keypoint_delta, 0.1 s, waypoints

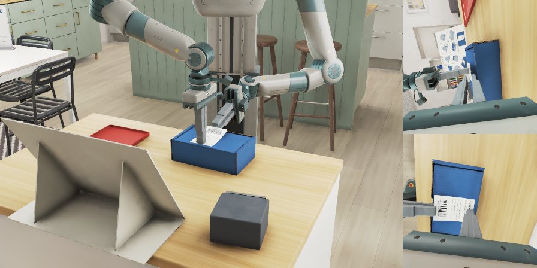R -11 588 1308, 0 100 0, -48 0 -88, 0. L 40 582 1398, -46 21 -86, 10 98 19, 13. Base. Camera 674, -1 40 92, 100 2 0

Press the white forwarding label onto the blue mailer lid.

R500504499503500507498500499 L517504531499500500499500500 B500500500
